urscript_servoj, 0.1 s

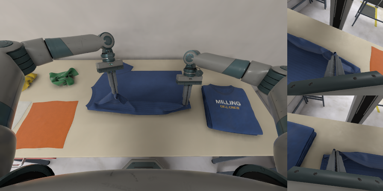R joints 70 39 -88 89 99 -100 51, 501 -249 883, -53 0 -85, -1 100 0, 4. L joints 82 32 -96 87 113 -95 87, 529 161 956, -53 -9 -84, -48 85 22, 5. Torso joints 777. Base. Head 0 55. Camera 129 0 1491, 57 0 -82, 0 -100 0
servoj([1.2261, 0.6858, -1.5333, 1.5603, 1.7324, -1.7437, 0.8852]) # right
rq_move(248) # right
servoj([1.4357, 0.5560, -1.6683, 1.5104, 1.9741, -1.6497, 1.5139]) # left
rq_move(244) # left
set_torso([0.777])
set_base([0.000, 0.000, 0.0000])
set_head([0.0006, 0.9594])

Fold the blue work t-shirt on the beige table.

rq_move(255) # right
servoj([1.4363, 0.5563, -1.6687, 1.5115, 1.9726, -1.6489, 1.5149]) # left
rq_move(241) # left
